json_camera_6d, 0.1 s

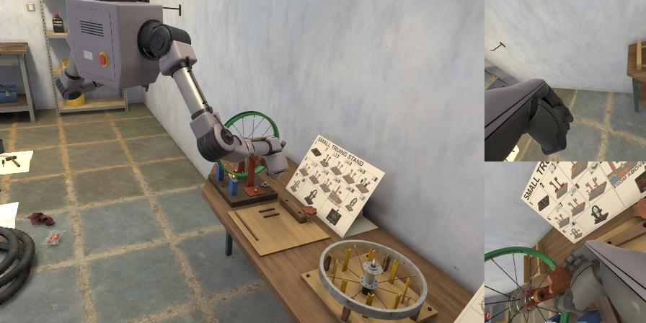R 103 -2 1571, -52 -25 82, 65 50 57, 51, tips 14 13 124, 23 80 126, 5 79 125, -12 43 55, -28 40 51. L -504 -377 1929, -6 90 43, -28 40 -88, 0, tips 21 -44 81, 20 -47 125, 5 -44 74, -11 -40 66, -27 -38 60. Base. Camera 871, 6 -90 -42
{"right": {"position": [0.103, -0.002, 1.571], "rotation": [0.551, -0.829, 0.095, 0.654, 0.499, 0.569], "gripper": 0.051, "thumb": [0.014, 0.013, 0.124], "index": [0.023, 0.080, 0.126], "middle": [0.005, 0.079, 0.125], "ring": [-0.012, 0.043, 0.055], "little": [-0.028, 0.040, 0.051]}, "left": {"position": [-0.504, -0.377, 1.929], "rotation": [0.960, 0.166, -0.227, -0.276, 0.396, -0.876], "gripper": 0.000, "thumb": [0.021, -0.044, 0.081], "index": [0.020, -0.047, 0.125], "middle": [0.005, -0.044, 0.074], "ring": [-0.011, -0.040, 0.066], "little": [-0.027, -0.038, 0.060]}, "base": [0.000, 0.000, 0.000]}

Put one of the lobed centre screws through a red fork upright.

{"right": {"position": [0.093, -0.011, 1.563], "rotation": [0.683, -0.730, -0.014, 0.593, 0.543, 0.595], "gripper": 0.037, "thumb": [0.018, 0.048, 0.115], "index": [0.022, 0.061, 0.123], "middle": [0.005, 0.060, 0.120], "ring": [-0.012, 0.043, 0.055], "little": [-0.027, 0.039, 0.052]}, "left": {"position": [-0.504, -0.377, 1.929], "rotation": [0.960, 0.167, -0.226, -0.276, 0.397, -0.875], "gripper": 0.000, "thumb": [0.021, -0.044, 0.081], "index": [0.020, -0.048, 0.125], "middle": [0.005, -0.043, 0.075], "ring": [-0.011, -0.040, 0.066], "little": [-0.027, -0.037, 0.060]}, "base": [0.000, 0.000, 0.000]}
